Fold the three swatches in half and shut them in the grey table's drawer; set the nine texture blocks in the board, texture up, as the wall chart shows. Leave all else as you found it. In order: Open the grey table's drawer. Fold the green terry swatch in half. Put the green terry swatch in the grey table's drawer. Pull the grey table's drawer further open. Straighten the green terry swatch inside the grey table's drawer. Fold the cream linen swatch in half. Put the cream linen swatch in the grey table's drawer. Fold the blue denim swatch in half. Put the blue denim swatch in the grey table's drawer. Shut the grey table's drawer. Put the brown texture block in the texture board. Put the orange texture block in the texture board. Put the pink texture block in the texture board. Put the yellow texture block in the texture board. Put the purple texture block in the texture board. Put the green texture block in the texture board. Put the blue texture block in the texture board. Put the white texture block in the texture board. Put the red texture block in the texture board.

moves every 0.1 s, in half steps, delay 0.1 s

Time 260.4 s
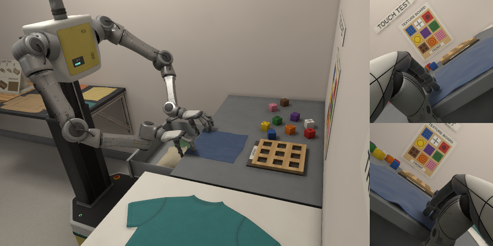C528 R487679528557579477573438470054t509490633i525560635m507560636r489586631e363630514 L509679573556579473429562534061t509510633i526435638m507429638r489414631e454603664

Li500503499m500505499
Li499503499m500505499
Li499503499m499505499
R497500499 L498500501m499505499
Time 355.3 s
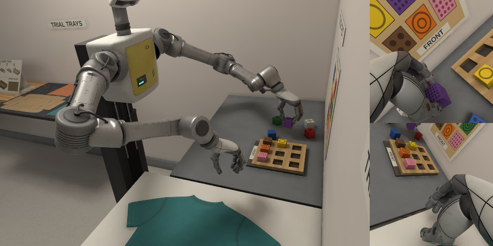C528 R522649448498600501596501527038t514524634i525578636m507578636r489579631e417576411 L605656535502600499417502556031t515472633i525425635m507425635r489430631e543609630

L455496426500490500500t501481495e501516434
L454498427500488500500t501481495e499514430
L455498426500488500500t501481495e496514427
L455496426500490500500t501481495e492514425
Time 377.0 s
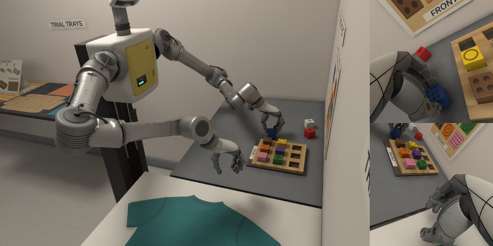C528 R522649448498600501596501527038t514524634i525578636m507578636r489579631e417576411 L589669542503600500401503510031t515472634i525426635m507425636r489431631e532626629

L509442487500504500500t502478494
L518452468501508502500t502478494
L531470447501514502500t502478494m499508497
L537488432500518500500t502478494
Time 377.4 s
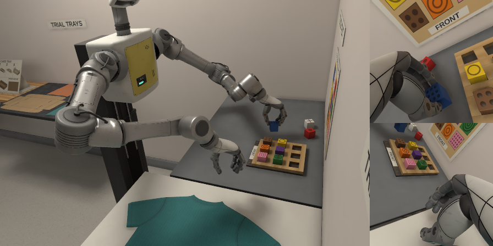C528 R522649448498600501596501527038t514524634i525578636m507578636r489579631e417576411 L590658539502600500401502513031t515472634i525426635m507425636r489431631e536620627

L541494426499522498500t502478494
L541494426499522498500t502478494i499513497
L541496426497522499500t502478494
L540498429497520499500t502478494
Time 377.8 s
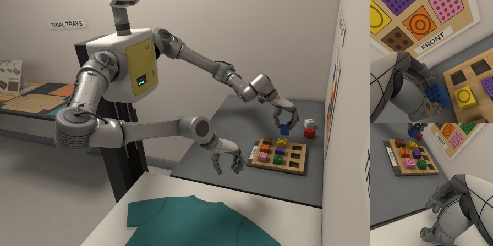C528 R522649448498600501596501527038t514524634i525578636m507578636r489579631e417576411 L599656523502600500404502527031t515472634i525426635m506425635r489431631e541615614

L534506440499516498500t502478494e509474439
L524516456499512498500t502478494
L513528476497508499500t502478494
L506536493t502478494
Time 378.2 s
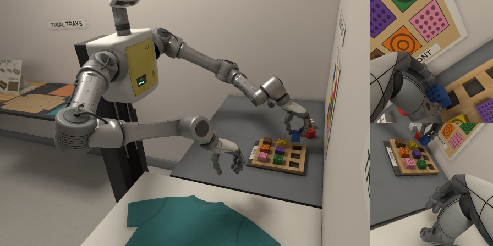C528 R522649448498600501596501527038t514524634i525578636m507578636r489579631e417576411 L606658510501600500408501539031t515472634i525425635m506425635r489431631e543610601

L499536503t501478494
L498526505t501478494
L499512503t501478494
L499502503t501478494
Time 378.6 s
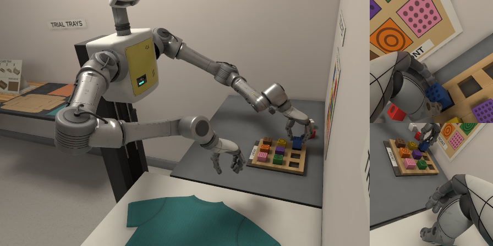C528 R522649448498600501596501527038t514524634i525578636m507578636r489579631e417576411 L607665509502600499408502540031t515472634i525425635m506425635r489431631e541613599

Lt501478494
Lt501478494
L499498503t501478494
Lt501478494
L496500502t501478494
Lt501478494
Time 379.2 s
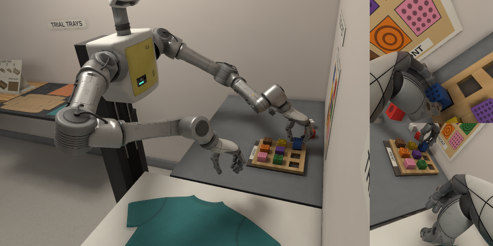C528 R522649448498600501596501527038t514524634i525578636m507578636r489579631e417576411 L607666509502600499408502540031t515472634i525425635m506425635r489431631e541613599

L498500501t501478494
L499502503t501478494
L499504503t501478494
L499506503t501478494
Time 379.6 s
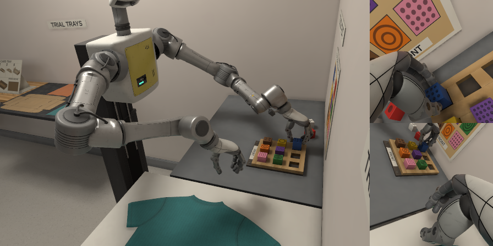C528 R522649448498600501596501527038t514524634i525578636m507578636r489579631e417576411 L607666509502600499408502540031t515472634i525425635m506425635r489431631e541613599

L499506503t501478494
L499508503t501478494
L499508503t501478494
L497508503t501478494
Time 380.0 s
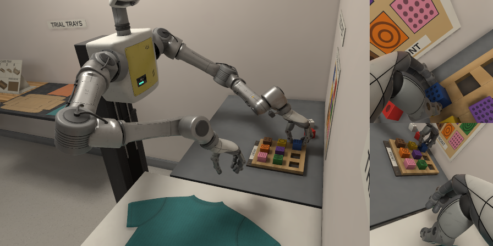C528 R522649448498600501596501527038t514524634i525578636m507578636r489579631e417576411 L607669509502600499408502540031t515472634i525425635m506425635r489431631e540614599

L497506503t501478494
L499504503t501478494
L499504503t501478494
Lt501478494
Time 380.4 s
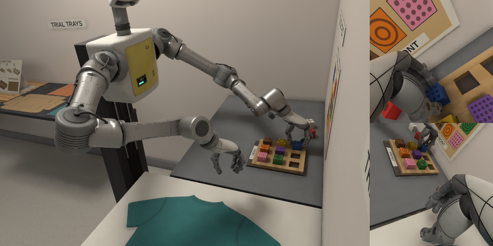C528 R522649448498600501596501527038t514524634i525578636m507578636r489579631e417576411 L607670509502600499408502540031t515472634i525426635m506425635r489431631e540615598

Lt501478494
Lt501478494
Lt501478494
Lt501483495i499510497m500506498
Lt500494499i500503500m500502500
Lt500501500i500499500m500499500
Lr500499500
Li500499500m500499500r500498500
Lt500501500m500499500r500498500
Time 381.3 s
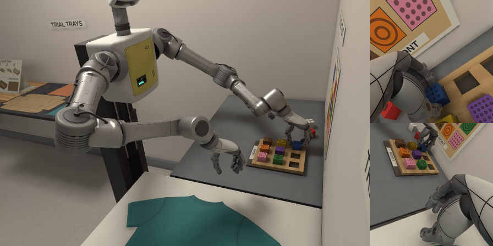C528 R522649448498600501596501527038t514524634i525578636m507578636r489579631e417576411 L607670509502600499408502540034t515474634i525424636m506423635r489430631e540615598

Lt500503500i500497500m500497500r500496500
Lt499508500i500493500m500494500r500492500
Lm500494500r500488500
hold
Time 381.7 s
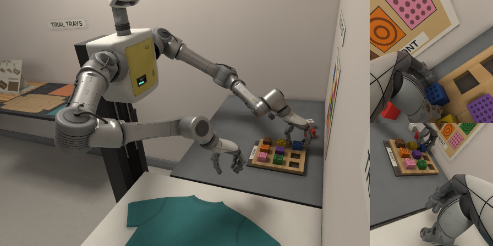C528 R522649448498600501596501527038t514524634i525578636m507578636r489579631e417576411 L607670509502600499408502540047t513480634i526417636m506418636r489421631e539615598

Li499499500m500499500
hold
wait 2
L499496503
L499484503
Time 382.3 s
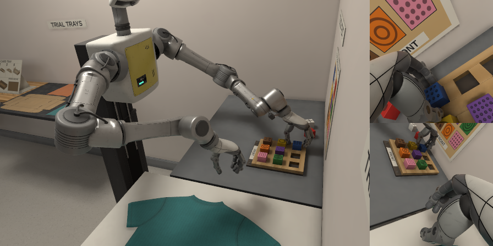C528 R522649448498600501596501527038t514524634i525578636m507578636r489579631e417576411 L607670509502600499408502540050t513482634i525416636m506416636r489416631e540615598

L499470503
L500458504
L503454512500498500500
L517462527500494500500e515478513
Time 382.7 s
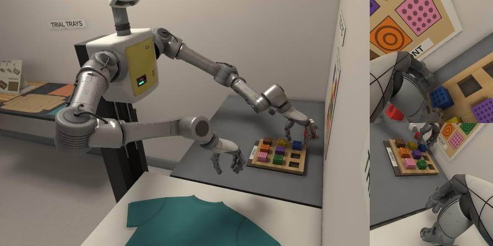C528 R522649448498600501596501527038t514524634i525578636m507578636r489579631e417576411 L607664509502600499408502540050t513482634i525416636m506416636r489416631e541613599

L530476548500490500500
L540488563500486500500
L542496569500484500500
L542498569500484500500
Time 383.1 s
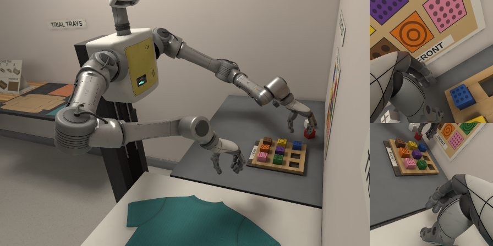C528 R522649448498600501596501527038t514524634i525578636m507578636r489579631e417576411 L615660521502600499405502531050t513482634i525416636m506416636r489416631e543611606

L543498571500484500500
L542498569502484499500
L542498569502484499500e507488521
L542498569500486500500
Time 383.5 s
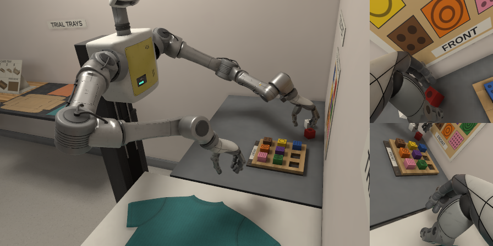C528 R522649448498600501596501527038t514524634i525578636m507578636r489579631e417576411 L623660533502600500402502521050t513482634i525416636m506416636r489416631e544610611

L543498571499486498500
L542498569499484498500
L542498569500484500500
L541500565500484500500
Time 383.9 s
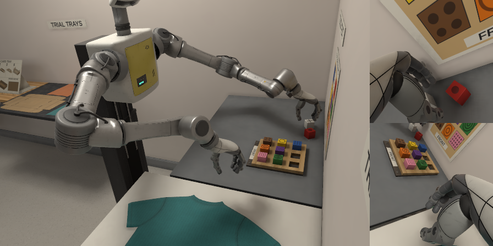C528 R522649448498600501596501527038t514524634i525578636m507578636r489579631e417576411 L633660548503600500401503510050t513482634i525416636m506416636r489416631e545608616

L539504561500486500500
L527520545502490499500
L514534526501494497500
L504544509
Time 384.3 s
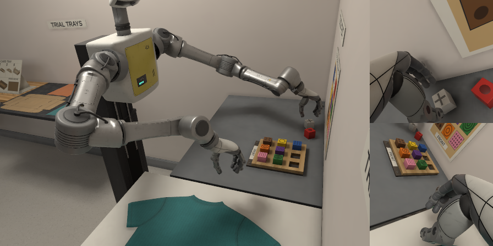C528 R522649448498600501596501527038t514524634i525578636m507578636r489579631e417576411 L640663558502600500400502502050t513482634i525416636m506416636r489416631e545607618

L500542504e495508480
L498532501e498504481
L498520501
L496510502
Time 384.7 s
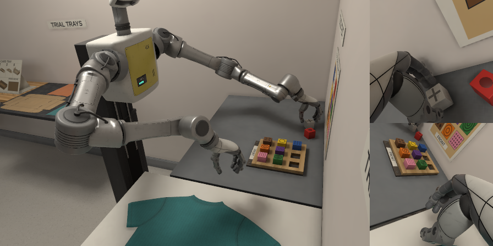C528 R522649448498600501596501527038t514524634i525578636m507578636r489579631e417576411 L640671559503600500400503501050t513482634i525416636m506416636r489416631e544610616

L496502502
hold
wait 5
L497498499t501496500i500504500m500504500r500504500
Lt501492500i500508500m500507500r500507500
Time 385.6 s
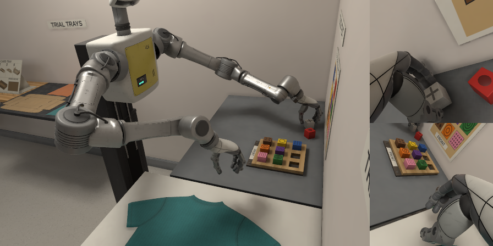C528 R522649448498600501596501527038t514524634i525578636m507578636r489579631e417576411 L640672559503600500400503501048t513481634i525417636m506417636r489417631e544610615

Lt502490500i500510500m500510500r500510500
L498498501t502490500i500506500m500505500r500505500
Lt501497500m500506500r500505500
Lt500494499i500506499m500502499r500505500
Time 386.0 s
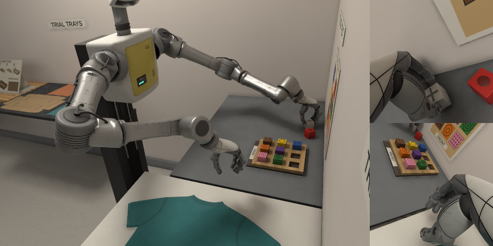C528 R522649448498600501596501527038t514524634i525578636m507578636r489579631e417576411 L640672559503600500400503501033t515474635i525425636m506424636r489425631e544610615

Lt501485496i499510497m500505498r500505500
Lt502477493i499513496m500506497
Lt502478493
Lt502477493i499515496m500509497r500502500
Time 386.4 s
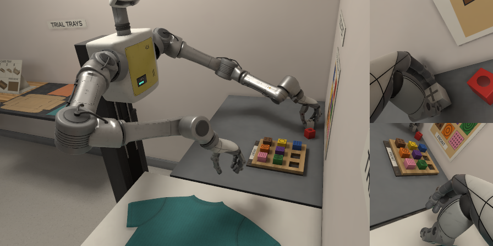C528 R522649448498600501596501527038t514524634i525578636m507578636r489579631e417576411 L640672559503600500400503501031t515472634i525426635m507425635r489431631e544610615

Lt502478494
Lt502478494
L499496503t502478493
L499484503t502478493
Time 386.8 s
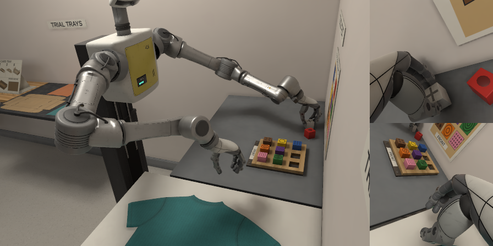C528 R522649448498600501596501527038t514524634i525578636m507578636r489579631e417576411 L640672559503600500400503501031t515472634i526426635m507425635r489432631e544610615

L499468503t502478493
L498448501t502478494
L496438500t502478494
L487438486500504500500t502478494
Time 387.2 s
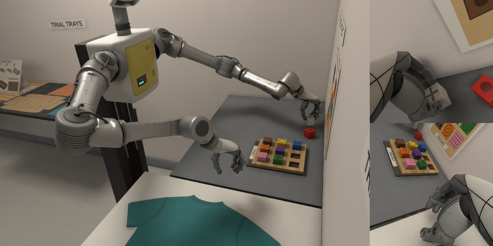C528 R522649448498600501596501527038t514524634i525578636m507578636r489579631e417576411 L640663558503600500400503501031t515473634i526426635m507425635r489432631e545608618

L478450471501506502500t502478494
L466470450501508502500t502477494
L456488432498512501500t502477494m499508498
L452496427498514501500t502477493e499506470
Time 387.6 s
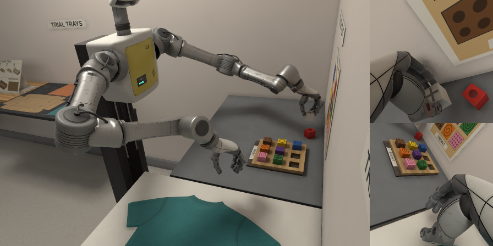C528 R522649448498600501596501527038t514524634i525578636m507578636r489579631e417576411 L635657551503600501400503506031t515473634i526426635m507425635r489432631e546606617

L451498426500514500500t502477493e499502468
L451496426500512500500t502477493
L452496427500512500500t502477493
L451496426500514500500t502477493
